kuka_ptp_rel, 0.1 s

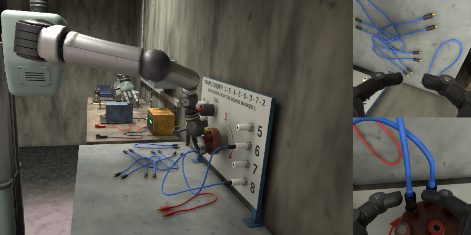R joints 82 21 -98 74 -67 -18 51, 662 -108 178, 29 0 -96, 0 100 0, 24, tips 0 -22 129, 23 100 131, 0 20 131, -23 100 131. L joints 120 90 -129 110 -64 12 22, 442 428 255, 20 -34 -92, 1 94 -35, 24, tips 0 22 129, 23 -103 129, 0 -20 130, -23 -103 129. Torso joints 927. Base. Camera 224 -1206 602, 28 93 -23, 96 -27 6

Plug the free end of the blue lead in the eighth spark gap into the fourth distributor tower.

R: PTP_REL {A1 0.74, A2 1.09, A3 0.74, A4 2.87, A5 -1.63, A6 -0.39, A7 1.75}
R: GRIP(25.2)
L: PTP_REL {A1 -0.96, A2 -0.34, A3 -0.19, A4 1.89, A5 1.13, A6 -0.94, A7 -0.76}
L: GRIP(23.9)
